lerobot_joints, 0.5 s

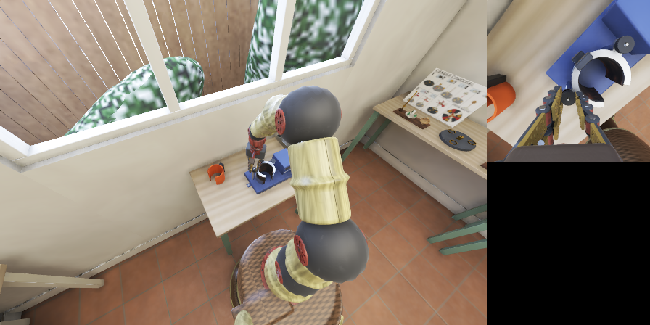R joints 11 4 42 96 0 38 25, 523 -96 145, 1 0 -100, -59 -80 -1, 23. Torso joints 259. Camera 46 162 922, 55 -23 -80, -38 -93 0
{"j1.pos": 11.2, "j2.pos": 3.7, "j3.pos": 41.8, "j4.pos": 95.6, "j5.pos": 0.2, "j6.pos": 38.0, "j7.pos": 25.0, "grip.pos": 17, "t1.pos": 259.4}

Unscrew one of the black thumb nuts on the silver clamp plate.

{"j1.pos": 11.3, "j2.pos": 3.8, "j3.pos": 41.5, "j4.pos": 95.9, "j5.pos": 0.2, "j6.pos": 37.9, "j7.pos": -44.2, "grip.pos": 0, "t1.pos": 259.5}
